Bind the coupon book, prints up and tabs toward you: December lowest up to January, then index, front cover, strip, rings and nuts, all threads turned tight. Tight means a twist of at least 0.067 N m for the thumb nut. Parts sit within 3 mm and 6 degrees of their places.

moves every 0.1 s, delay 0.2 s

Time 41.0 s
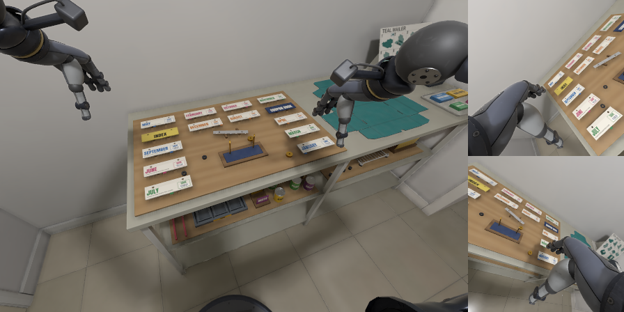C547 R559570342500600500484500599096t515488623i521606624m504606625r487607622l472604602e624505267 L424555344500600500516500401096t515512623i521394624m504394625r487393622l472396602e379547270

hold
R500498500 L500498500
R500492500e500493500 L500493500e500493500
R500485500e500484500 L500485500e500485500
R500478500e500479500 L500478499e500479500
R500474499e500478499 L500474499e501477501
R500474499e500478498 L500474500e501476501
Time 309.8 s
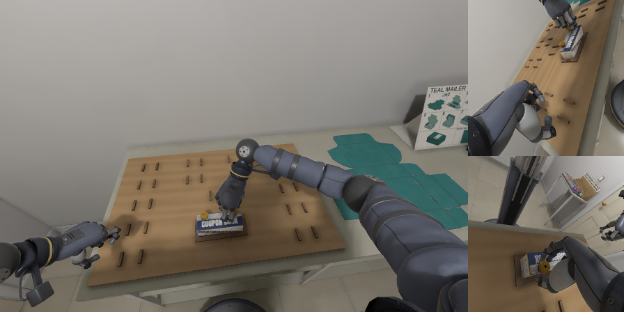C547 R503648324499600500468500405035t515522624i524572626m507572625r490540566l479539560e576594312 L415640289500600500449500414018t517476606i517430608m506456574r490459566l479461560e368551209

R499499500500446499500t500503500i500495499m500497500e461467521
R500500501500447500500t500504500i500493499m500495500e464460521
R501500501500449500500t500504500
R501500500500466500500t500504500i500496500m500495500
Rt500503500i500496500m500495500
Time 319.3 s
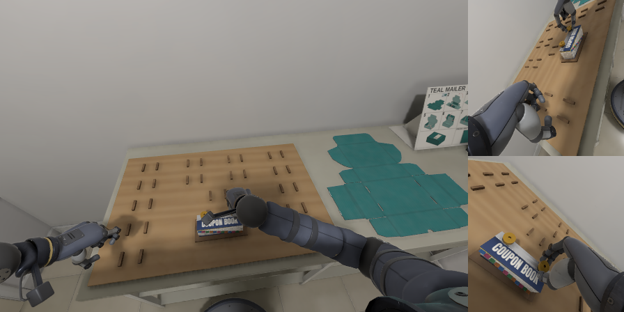C547 R503648324499600499493500600016t515530624i524562625m506561625r490543556l478542551e580622280 L415640289500600500449500414018t517476606i517430608m506456574r490459566l479461560e368551209

R500500498500530499500
R500500499500511498500
hold
hold
Rt501516495i498492498m500493497
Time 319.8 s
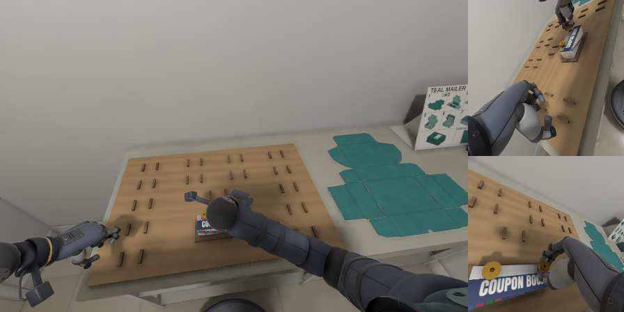C547 R503648324500600500538500592016t515530624i524562625m506561625r490543556l478542551e567626278 L415639289500600500448500414018t517476606i517430608m506456574r490459566l479461560e368551209

R500500500500499500500t500505499i499498499m500498499
Rt500499500i500501500m500501500
R500501500500499500500t500498500i500502500m500502500
R500501500500498500500t500497500i500503500m500503500
R500500500500498500500t500496500i500504500m500505500
R500499500500495500500t500493500i500507500m500510500r500499502l500500503
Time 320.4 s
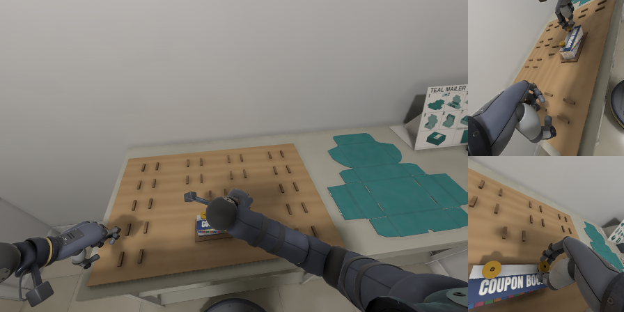C547 R502648324500600500537500593020t515528624i524564625m505563625r490543556l478542551e567626279 L415639289500600500449500414018t517476606i517430608m506456574r490459566l479461560e368551209

R500499500500489500500t500495500m501508500r500498506l501498505
R500499500500474500500m501504500r500498504l501497506e530490508
R501499500500458500500r500498506l500498503
R501500500500449500500r500499505l500500502
R501500500500447501500l500500502
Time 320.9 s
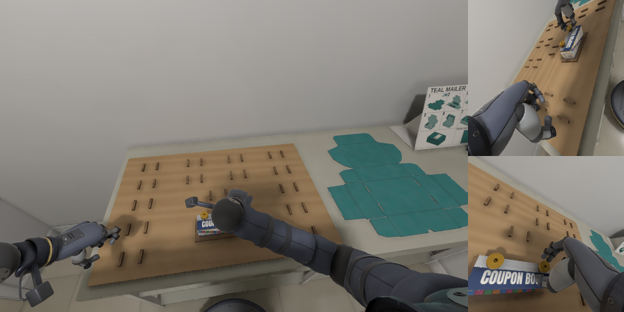C547 R503648324501600500510500600035t515522624i524571625m506572625r490541561l479540556e579622282 L415640289500600500449500414018t517476606i517430608m506456574r490459566l479461560e368551209

R500499500499447501500l501499502e548466517
R500499500499448501500r500500501l501499502
R500500500500448501500r500500501
R500500500500448501500
R500499500499449501500e509463529
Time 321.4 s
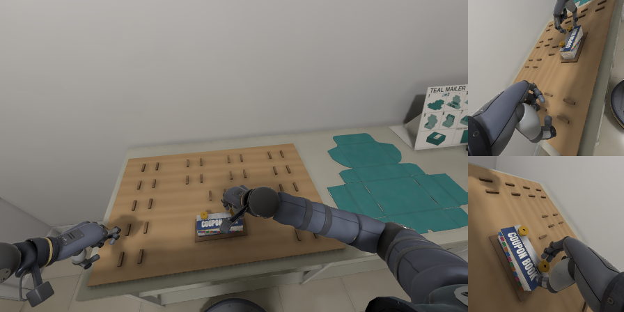C547 R502648324501600500424501565035t515521624i524572625m506572625r490540565l479539559e600605291 L415640289500600500449500414018t517476606i517430608m506456574r490459566l479461560e368551209

R500498501499451501500e500460534
R500499502500453501500e491464533
R500499502500453501500
R500500500499451500500
R499499499499449500500
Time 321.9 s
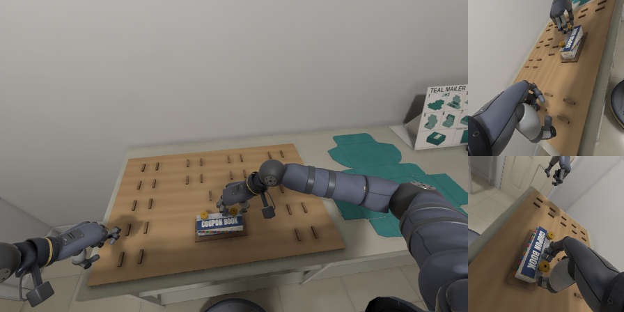C547 R503648324501600501402501482035t515521624i524572625m506572625r490540566l479539559e598588306 L415640289500600500449500414018t517476606i517430608m507456574r490459566l479461560e368551209

R499499500499448500500
R499500500500448500500
R500500500500447500500e455492519
R500500500500447500500
R500499501500448500500
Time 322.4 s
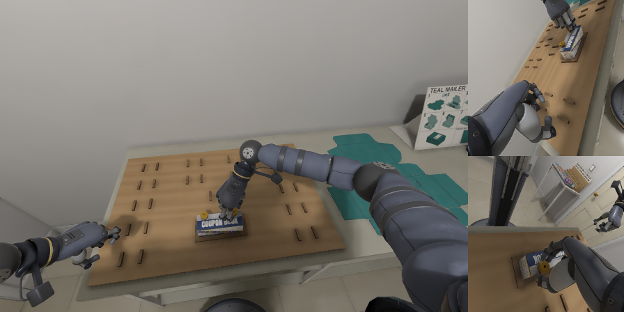C547 R502648324500600500456500410035t515521624i524572625m506572625r490540566l479539559e577587316 L415640289500600500449500414018t517476606i517430608m506456574r490459566l479461560e368551209

R500500500500448499500t500501500i500499500m500499500
R500500500501448499500t500505500i500495500m500495500e462487508
R500500500501448500500m500495500e466477510
R500500500501461500500t500504500i500495500m500495500
R500500500500481499500t500504500i500495500m500495500
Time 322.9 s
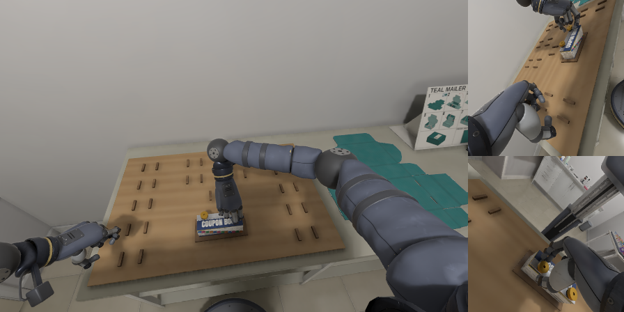C547 R502648324499600500540500408033t515523624i524570625m506570625r490540566l479539559e560583320 L415640289500600500449500414018t517476606i517430608m506456574r490459566l479461560e368551209

Rt500504500i500495500m500495500
Rt500504500i500495500m500495500
Rt500499500i500499500m500495500
Rt501501500i500499500m500499500
R501501500500514500500t501511497i499495498m500496498r500500499l500500499
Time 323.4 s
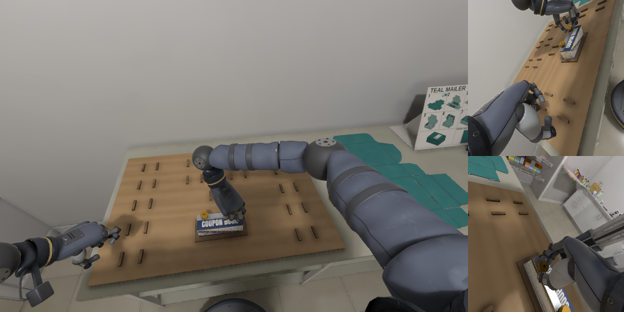C547 R502648324500600500569500428020t514528625i524563626m506562626r490540566l479539559e554578321 L415640289500600500449500414018t517476606i517430608m506456574r490459566l479461560e368551209

R501501500500535500500t502520494i498491497m499493496r500500497l500500498e520505498
R501501501500549500500t503524492i498488496m499490495l501500497
R501500501500553500500r500500497
R501500500500554500500t503522493r500500497l501501497
R501500499500554500500i498488496m500490496r500500497
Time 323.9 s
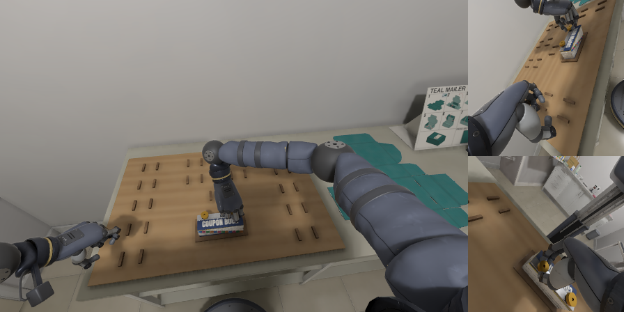C547 R502648324500600500525500403016t514530624i524562625m506561625r490540563l479539557e564581320 L415640289500600500449500414018t517476606i517430608m507456574r490459566l479461560e368551209

R501500499500554501500r500500497l500500498
R501500499501554501500m500491496r500500497l500500498
R501500499500554500500e547503481
R500500499500554500500
R500501499500552501500r500501498l500501498
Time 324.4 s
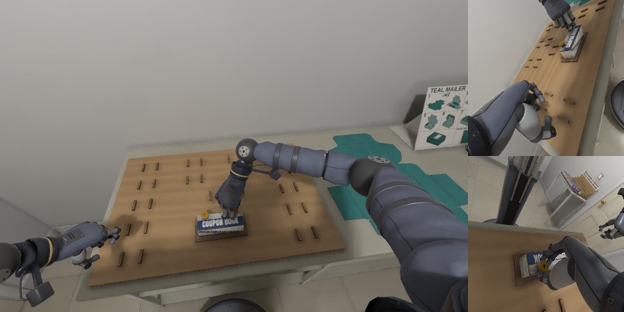C547 R503648324501600501433501426016t514530624i524562625m506560625r490540559l479540553e588586313 L415640289500600500448500414018t517476606i517430608m506456574r490459566l479461560e368551209

R500500498500550501500e531508477
R500500498500549501500e522525469
R499500498500549501500r499501499l500501499e511544460
R499501498501550501500e499553456
R499501498501552500500
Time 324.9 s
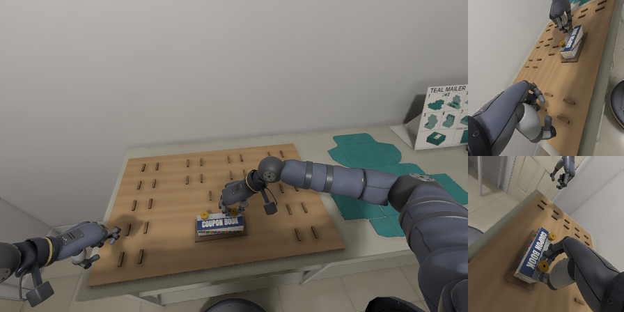C547 R503648324501600499400501508016t514530624i524562625m506560625r491541557l479541551e602595299 L415640289500600500449500414018t517476606i517430608m506456574r490459566l479461560e368551209

R499500499501554500500r500502499
R499500499500554500500
R499500499500554500500
R499500499501554500500
R499500499501554499500
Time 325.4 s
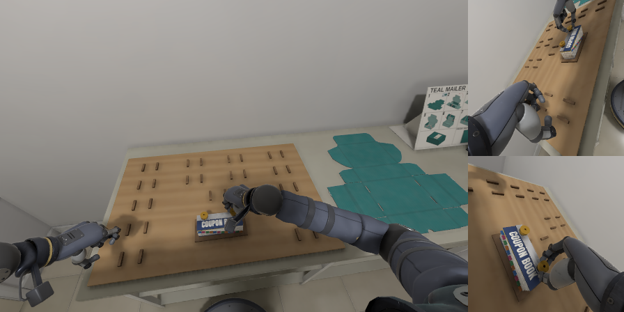C547 R503648324500600499449501586016t514530624i524562625m506560625r490543556l478541551e591617283 L415640289500600500449500414018t517476606i517430608m507456574r490459566l479461560e368551209

R499500499500554499500e440522487
R499500499500548499500e448512495
R499500499500528499500
R499500500500510499500
hold
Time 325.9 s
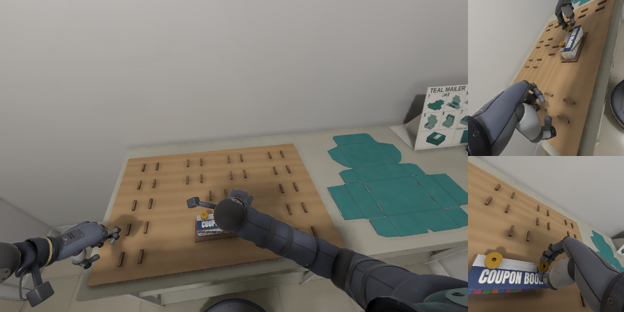C547 R503648324500600500535500594016t514530624i524562625m506561625r490543556l478541551e567626277 L415640289500600500449500414018t517476606i517430608m507456574r490459566l479461560e368551209

hold
hold
hold
R498500500
hold
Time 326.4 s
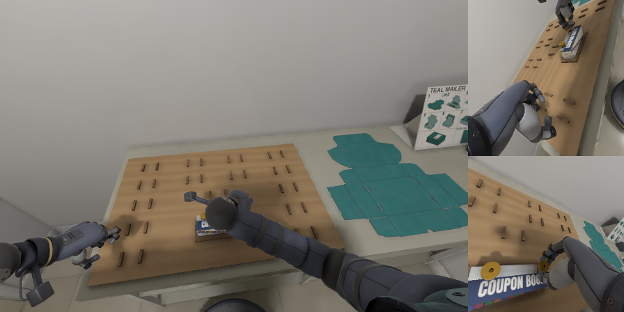C547 R503648324500600500539500592016t514530624i524562625m506561625r490543556l478541551e566626278 L415640289500600500449500414018t517476606i517430608m506456574r490459566l479461560e368551209

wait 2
Rt503515496i499492498m499494498
R498500500500499501500t501503499i500498499m500498499
R499500500500498501500t500499500i500501500m500501500
R499500499500498500500t500498500i500502500m501502500
Rt500497500i500503500m500503500
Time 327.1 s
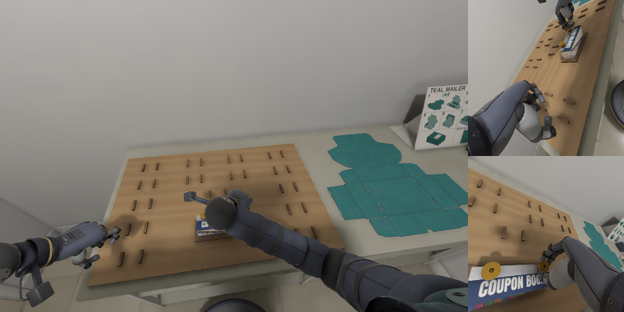C547 R502648324500600500538500592017t514530624i524562625m506561625r490543556l478541551e566626278 L415640289500600500449500414018t517476606i517430608m507456574r490459566l479461560e367551209

R499500500500498500500t500495500i500505500m500506500r500500501l500500501
R499500500500495500500t501494500i500507500m500509500r500498504l500499503
R500499500500489500500m500509500r500499503l501497504
R501499500500473500500m500504500r500498506l501498505
R501500501500458500500r500499505l500499503e548484511
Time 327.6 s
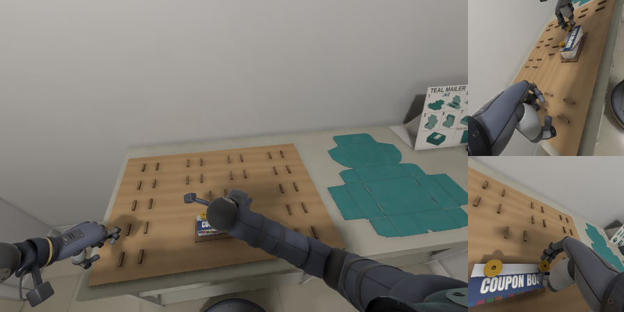C547 R502648324500600500534500594029t514524624i524569625m506568625r490542557l478541552e567626278 L415640289500600500449500414018t517476606i517430608m506456574r490459566l479461560e368551209

R501500501500450500500m500499500r500500504l500500502
R501499500500448501500r500500502l500500502
R501499499500447501500r500500502
R500499500500447501500t501500500l501500502
R500500500499447501500r500500502
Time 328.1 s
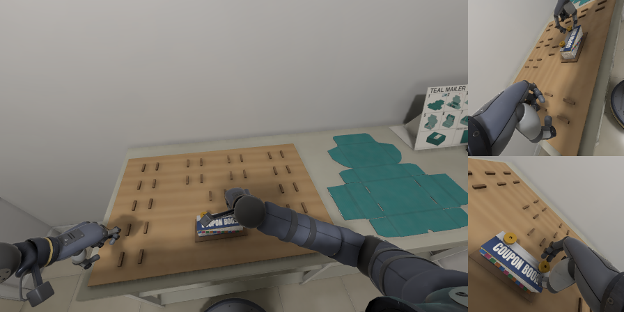C547 R502648324501600500463500593035t514522624i524572626m506572625r490541564l478539557e588618283 L414640289500600500449500414018t517476606i517430608m506456574r490459566l479461560e367551209

R500500501499448501500l500500502
R500499501499450501500l500500501e511462530
R500499501500452501500e501460535
R500499501500452501500e492463535
R501499502499453501500
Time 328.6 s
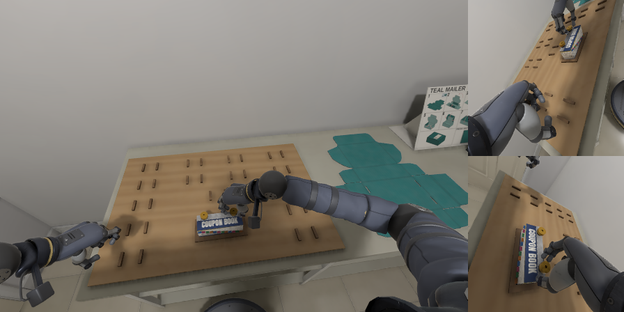C547 R502648324501600500401501516035t515522624i524572626m506572625r490541566l479539560e601595300 L415640289500600500449500414018t517476606i517430608m506456574r490459566l479461560e367551209

R500498501499451500500
R499499500499449500500
R499499500500448500500
R500500500500448500500
R500500500500448500500
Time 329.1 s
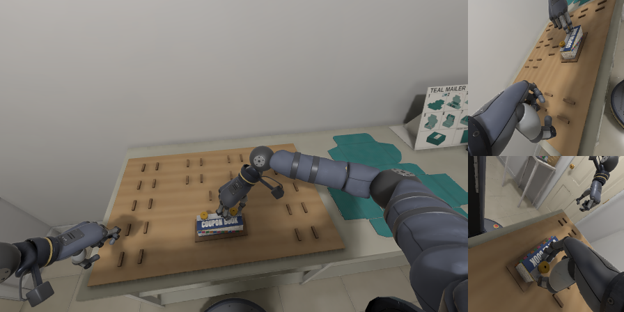C547 R502648324500600500426500433035t515522624i524572626m506572625r490541566l479539560e586589312 L415640289500600500449500414018t517476606i517430608m506456574r490459566l479461560e367551209

R500500500500447500500e454490517
R500500500500447499500
R500499501500448499500i500498500m500499500
R500499500500448499500t500504500i500494500m500495500e462486508
R500500500501448500500e466479509
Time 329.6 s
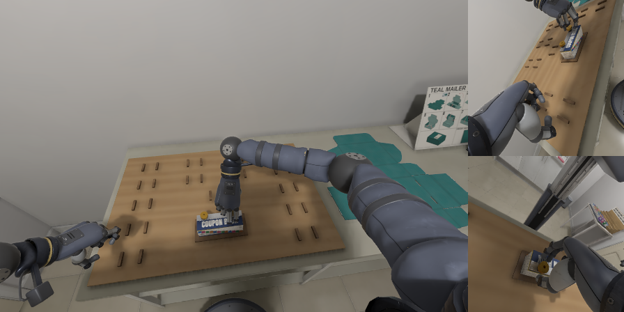C547 R502648324499600500512500401035t515522624i524572626m506572625r490541566l479539560e563584319 L415639289500600500449500414018t517476606i517430608m506456574r490459566l479461560e368551209

R500500500501461500500t500504500i500494500m500495500
R500500500500482499500t500503500i500494500m500495500
Rt500503500i500494500m500495500
R501501501500500500500t500503500i499499500m500495500
Rt500501500m500495500
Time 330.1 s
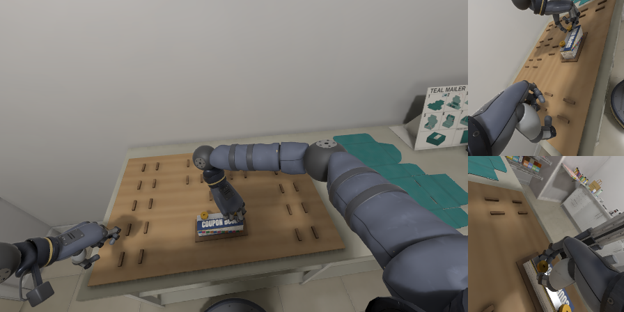C547 R502648324500600500569500428024t515526624i524565626m506566625r490541566l479539560e554579321 L415640289500600500449500414018t517476606i517430608m506456574r490459566l479461560e368551209

Rt500499500m500495500
R500500500500514500500t500501500i500498499m500499500e507500500
R500500500500535500500t501509498i500494498m500497498r500500499l500500499
R501501501500548500500t501514497i499492498m500495497r500500497l501500497
R501501500500552500500t502515496i499492498m499493497e537510494
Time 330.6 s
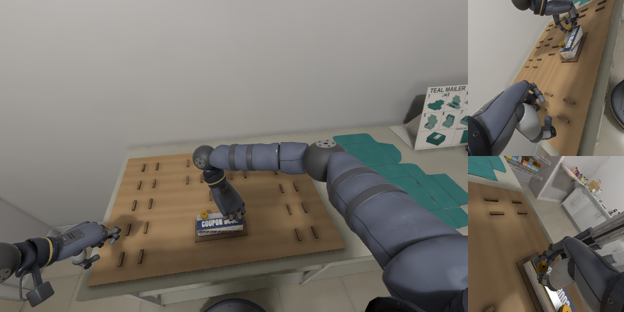C547 R502648324500600500564500423020t515526624i523564626m506560626r490541566l479539560e555579321 L415640289500600500449500414018t517476606i517430608m506456574r490459566l479461560e368551209

R501500500500554500500t503516496i498491498m499493497r500500497l501501497
R501500500500554500500t503518495i498490497m499492496r500500497l501501497
R501500500500553501500t504520494i498489496m500491496
R501500500501553501500t504521493i498488496r500500497l500500498
R501500499500554500500r500500497l500500498
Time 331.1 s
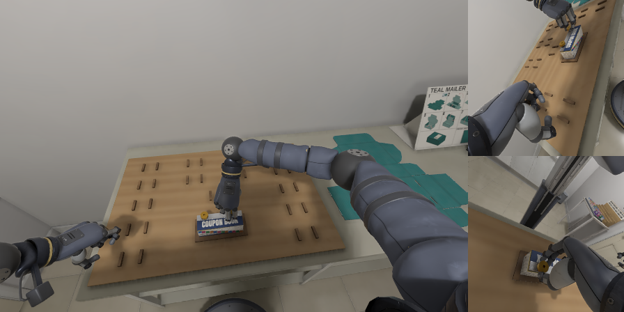C547 R502648324501600500476500403016t514529624i523562626m506559625r490541562l479540556e573584318 L415640289500600500448500414018t517476606i517430608m506456574r490459566l479461560e368551209

R501500499500554500500l500500498
R501500499501552501500r500501497l500501498
R500500498501550501500e531506478
R499500498500549501500e521525470
R498500498500549501500r499501499l500501499e509546459
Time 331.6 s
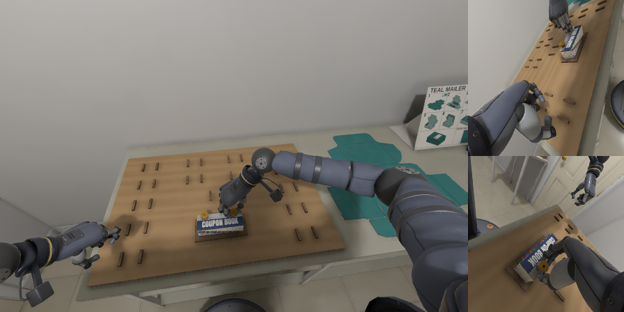C547 R502648324501600500403501474016t514530624i523562626m506559625r491541558l479540552e599588306 L415640289500600500449500414018t517476606i517430608m506456574r490459566l479461560e368551209

R500501499501551500500e497554454
R500501499501553500500
R499501499501554499500
R499501499501554499500
R499500499501554500500
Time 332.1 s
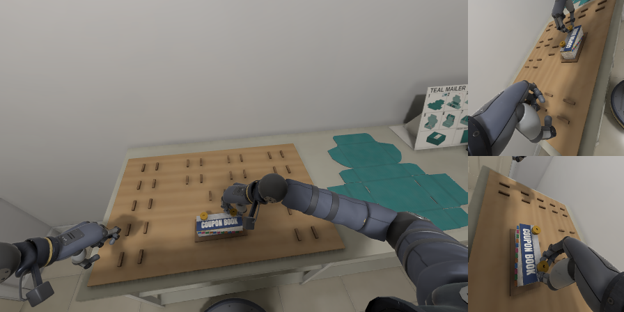C547 R502648324500600499421500561016t514530624i523562626m506559625r490542556l478541551e597610287 L414640289500600500449500414018t517476606i517430608m506456574r490459566l479461560e367551209

R499500499501554500500
R498500499500554499500
R498500499500554499500e440520489
R498500499500546499500t506521493r500501499e450510497
R498500499500526499500
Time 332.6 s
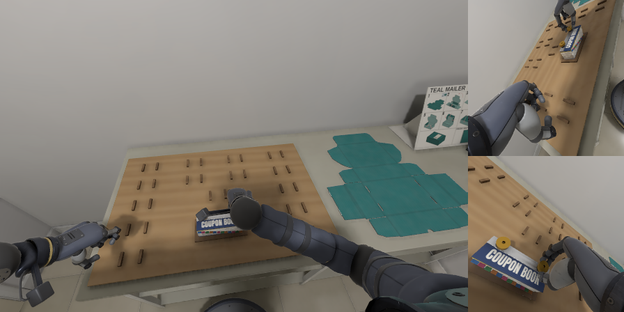C547 R502648324499600500497500600016t513529624i523562625m506559625r490542556l478541551e578624278 L414640289500600500449500414018t517476606i517430608m506456574r490459566l479461560e367551209

hold
hold
hold
hold
Rt503513497i499492498m500495498
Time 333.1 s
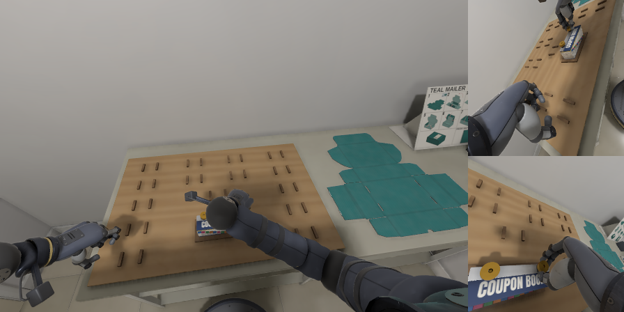C547 R503648324499600500539500592016t514530624i523562626m506559625r490543556l478542551e565627276 L414640289500600500449500414018t517476606i517430608m506456574r490459566l479461560e367551209

R497500500500499500500t501502500i500499500m500499500
R497500500500498500500t500499500i500501500m500501500
Rt500498500i500502500m500502500
R498500499500498500500t501497500i500503500m500503500
R498500499500497500500t501494500i500507500m500509500r500499501l500499501
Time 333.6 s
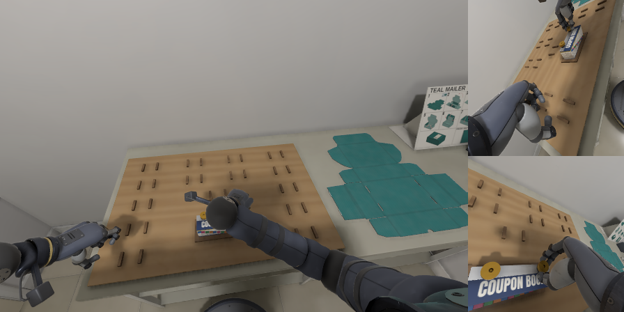C547 R502648324500600500538500593019t514528624i523564626m506561625r490543556l478542551e565627277 L414640289500600500449500414018t517476606i517430608m507456574r490459566l479461560e367551209

R499499499500494499500t501494500i500508499m500512500r500499502l501497503
R500499500500489499500t500496500i500506499r500498506l500499504
R500499501500474500500i500502500m500504500r500499504l500499503
R500499501500458501500m500499500l500500506e547485511
R501499500500449501500r500498503
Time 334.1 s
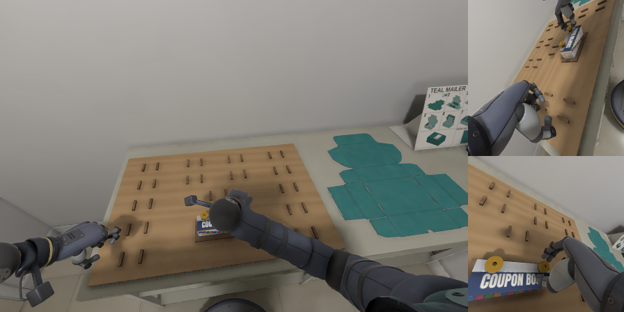C547 R502648324500600500518500598036t515522624i523572625m506573625r490541561l478540554e572626278 L415640289500600500448500414018t517476606i517430608m506456574r490459566l479461560e368551209

R501500500500447500500m500499500r500498503
R501500499500447500500r500499503
R500499499500447501500
R500499500499448501500r500501501
R500499501499448501500r500501501
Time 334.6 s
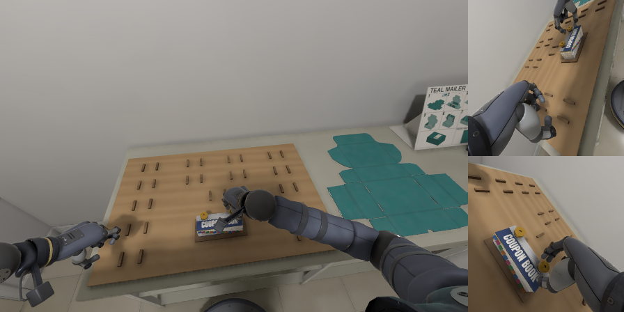C547 R502648324501600500431501572035t515521624i523572626m506572625r490539564l478539559e596611287 L415640289500600500449500414018t517476606i517430608m506456574r490459566l479461560e368551209

R500500501500449501500r500501501e511464529
R500500501500451501500
R500499501499452501500r500500501
R500499500499451501500
R499499500499449501500
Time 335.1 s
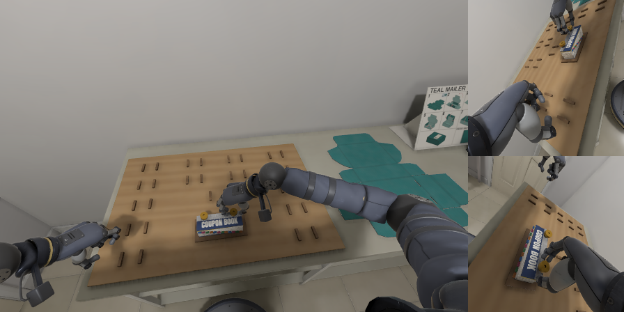C547 R502648324501600500401501490035t515521624i523572626m506572625r490540565l478539559e599596301 L415640289500600500449500414018t517476606i517430608m507456574r490459566l479461560e367551209

R499500500500448500500
R499500500500448500500
R500500500500448500500
R500499499500447500500e456486523
R500499500500447500500
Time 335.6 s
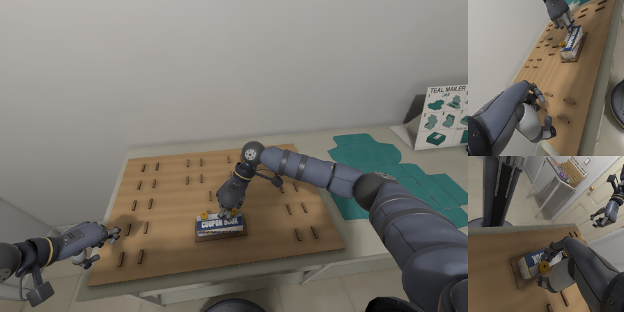C547 R502648324500600500449500414035t515521624i523572626m506572625r490540566l478539559e581592312 L415640289500600500449500414018t517476606i517430608m506456574r490459566l479461560e368551209

R500500501500448499500e456485515
R500500500500448499500t500501500i500497500m500498500e459484512
R499500500501448500500t500505500i500494500m500495500e463476513
R500500500501449500500i500494500e468475511
R501500500500463499500t500504500i500493499m500495500
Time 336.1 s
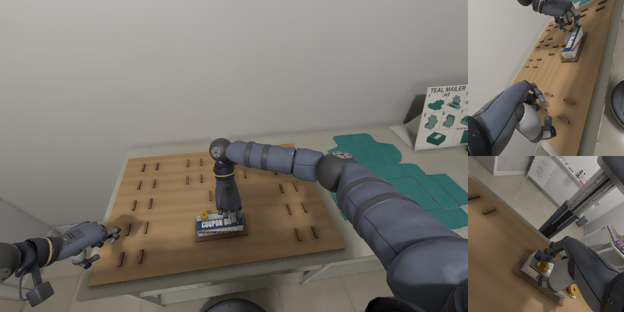C547 R502648324499600500542500409032t515523624i523569626m506570625r490540566l478539559e559583320 L415640289500600500449500414018t517476606i517430608m507456574r490459566l479461560e368551209

R501500499500483499500t500504500i500494499m500495500
Rt500504500i500499500m500495500
Rt500501500m500495500
R500500501t500499500m500495500
R500500501500501500500t501503499i500498499m500499499
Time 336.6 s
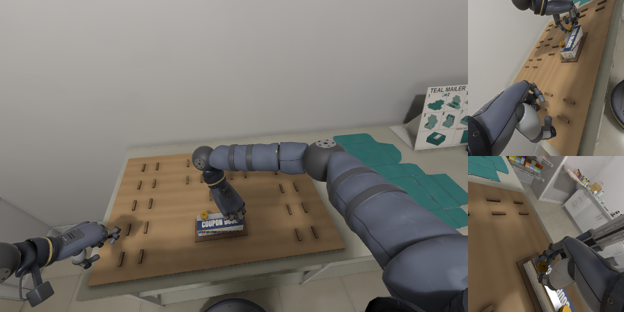C547 R502648324500600500570500428021t514527624i524565626m506562625r490540566l478539559e554579321 L415640289500600500449500414018t517476606i517430608m506456574r490459566l479461560e368551209

R500500500500512500500t501511497i500494498m500497498r500501498l501500499
R500501500500527500500t501513497r500500497l501500497
R500501500500536500500t501512497i499494498m500496498
R501500500500538501500t503513497i498493498m500494498r500500497e524505498
R501500500500539501500t504515496i498491498m499493497r500500497l501500498
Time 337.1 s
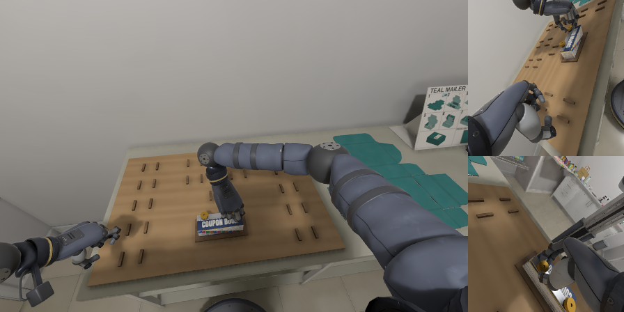C547 R502648324501600500543500410018t513530624i524563625m506562625r490540563l479539557e559581320 L415640289500600500448500414018t517476606i517430608m506456574r490459566l479461560e368551209

R501500500500538500500t504517495i498490497m499492497l501500498
R500500499500527500500t505519494i498489497m499491496r500500497l500500498
R500500499500512500500t505521493i498489496l500500498
Rr500501497l500500498
Rl500501498
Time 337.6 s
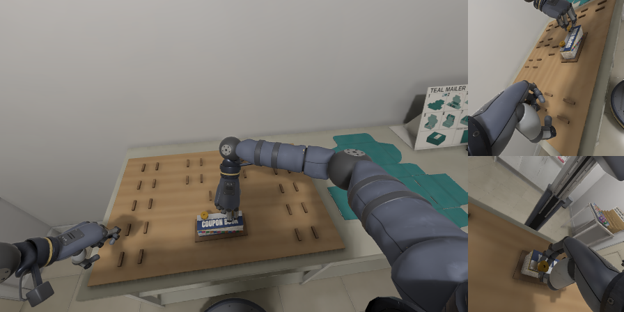C547 R502648324500600500491500400016t514530624i523563625m506560624r490540560l479539554e569584319 L414640289500600500449500414018t517476606i517430608m506456574r490459566l479461560e367551209

R500500500500500501500
R500500500500514501500r499501498l500501499
R500500500500532500500e528503493
R501500500500543500500
R501500500500546500500r500502499l500501499
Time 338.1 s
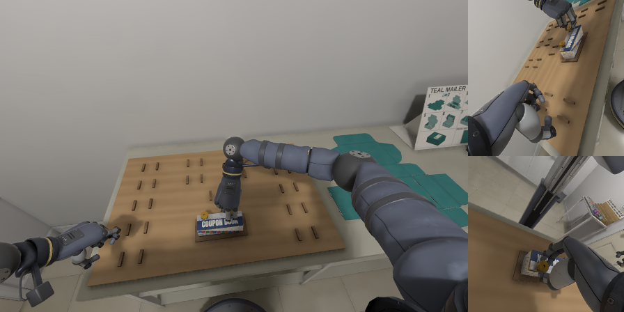C547 R502648324500600500470500405016t514530624i523563625m506560624r490541557l479541552e576584317 L415640289500600500448500414018t517476606i517430608m507456574r490459566l479461560e368551209

R500500500500534501500
R500500499500515501500
Rt506520494
Rt506514496i499492498m500495498
hold
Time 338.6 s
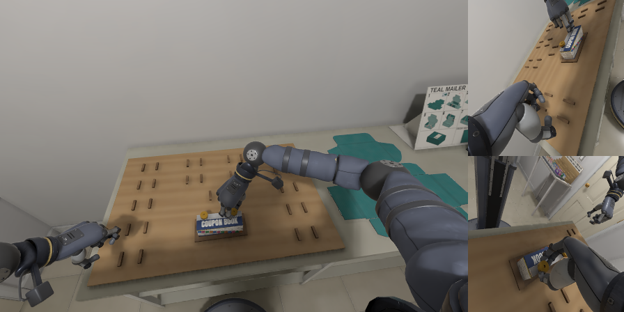C547 R502648324500600500430500429016t513530624i523563625m506560624r490543556l478542551e587586313 L415639289500600500449500414018t517476606i517430608m506456574r490459566l479461560e367551209

R500500499500501500500t506517495i499491497m500494498
R500500499500514500500t506520494i498489497m500493497
R500501500500532500500t506521493i498488496m500492496e525497489
R501501500500543500500
R501500499500545500500
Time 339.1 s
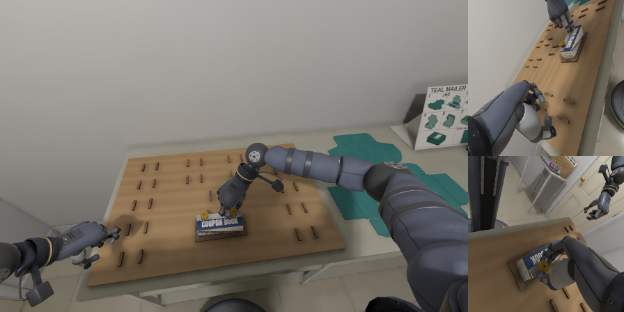C547 R502648324500600500416500446016t514530624i524562625m506560624r490543556l478542551e592586311 L415640289500600500449500414018t517476606i517430608m506456574r490459566l479461560e368551209

R500500499500534501500e519504486
R499500499500516501500
hold
R499500500500501500500t509521493m499492497
hold
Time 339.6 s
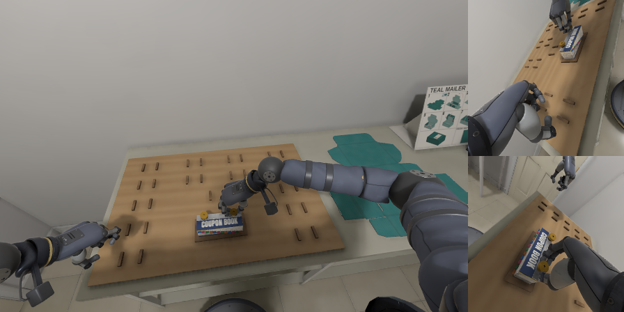C547 R502648324499600500401499489016t512530624i524562625m506560624r490543556l478542551e600586306 L414640289500600500448500414018t517476606i517430608m506456574r490459566l479461560e367551209

hold
R500500499500508500500
R500501500500520499500
R499500500500528500500
R499500499500531500500t511521493
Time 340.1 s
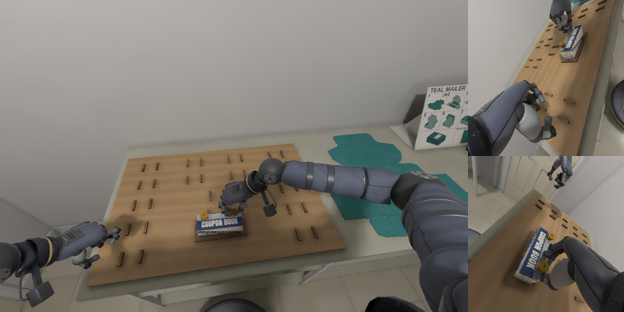C547 R502648324500600500400500498016t512530624i524562625m506560624r490543556l478542551e601586305 L415640289500600500449500414018t517476606i517430608m506456574r490459566l479461560e368551209

R500500499501524500500
R499500500501512500500
hold
hold
Rt512522492
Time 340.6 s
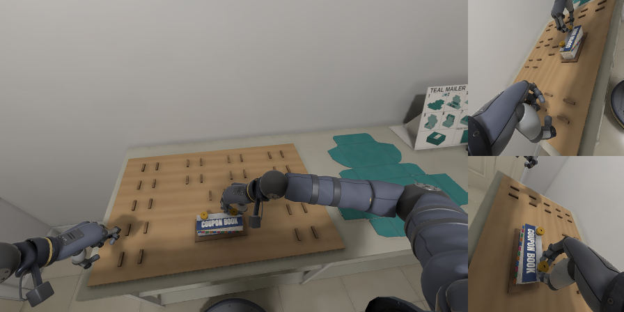C547 R502648324500600500406500534015t512530624i524561625m506560625r490543556l478542551e603591301 L415640289500600500449500414018t517476606i517430608m506456574r490459566l479461560e367551209

hold
R499500499500508500500
R499500499500520500500
R499500499500528500500
R499500499500531500500
R499500500500524500500t515522493m500490496
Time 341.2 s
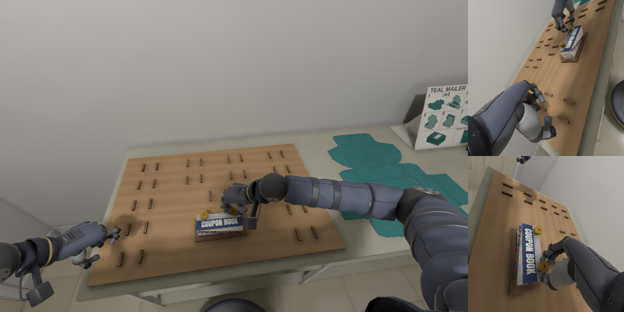C547 R502648324500600500414500550015t511530623i524561625m506561625r490543556l478542551e602596298 L415640289500600500449500414018t517476606i517430608m506456574r490459566l479461560e367551209

R499500500500512500500
hold
hold
Rt513515496i498493498m499492497
Rt504504499i499498499m500497499
